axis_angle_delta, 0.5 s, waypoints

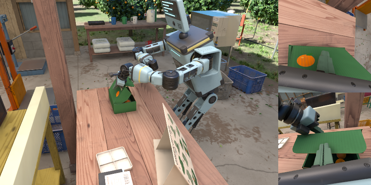R 526 38 211, 91 23 -33, 24 -97 1, 1. L 658 88 169, 39 -39 -84, -15 -92 36, 0. Base. Camera 811 1361 835, -22 -85 -48, -97 25 0

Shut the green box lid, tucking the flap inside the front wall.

right position: -0.9 0.0 -2.5; gripper: 0.5
left position: -1.7 -1.9 -2.4; rotation: -0.24 0.91 -0.33 5.1
base: 0.0 0.0 0.0
